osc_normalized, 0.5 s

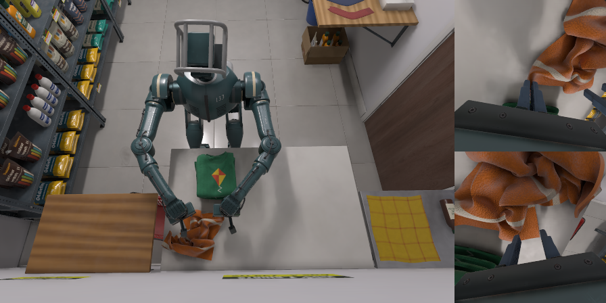R 612 -108 47, 0 0 -100, 47 -88 0, 40. L 604 66 53, 0 -16 -99, 0 -99 16, 4. Base. Camera 781 103 1182, -40 -1 -92, 1 100 -2

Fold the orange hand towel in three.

[-0.013, 0.014, -0.077, -0.001, 0.000, -0.019, 0.28, 0.000, 0.000, 0.000, 0.000, 0.000, 0.000, 0.91, 0.000, 0.000, 0.000]
